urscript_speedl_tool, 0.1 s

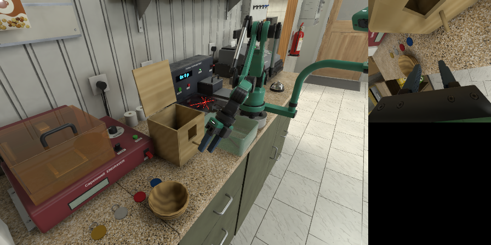R 52 364 451, -50 85 -18, 69 51 51, 34. Camera 469, -2 52 86, 100 4 0

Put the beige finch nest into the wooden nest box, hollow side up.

speedl(in_tool([-0.071, -0.136, 0.155, 0.47, -0.38, -0.10]), a=5)
rq_move(142)
